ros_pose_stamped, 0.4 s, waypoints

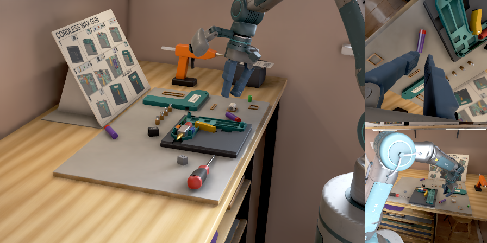R 474 -362 89, 14 14 -98, 79 58 20, 17. Base. Camera 202 1349 628, 22 -91 -35, -97 -25 5
pose: {position: {x: 0.4737, y: -0.3620, z: 0.0891}, orientation: {x: 0.446, y: 0.889, z: 0.096, w: 0.033}}
gripper: {position: 0.0174}
base: {forward: 0.0000, left: 0.0000, turn_left: 0.000}

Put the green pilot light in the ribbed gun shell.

pose: {position: {x: 0.4461, y: -0.4769, z: 0.0889}, orientation: {x: 0.674, y: 0.730, z: 0.072, w: 0.080}}
base: {forward: 0.0000, left: 0.0001, turn_left: 0.000}
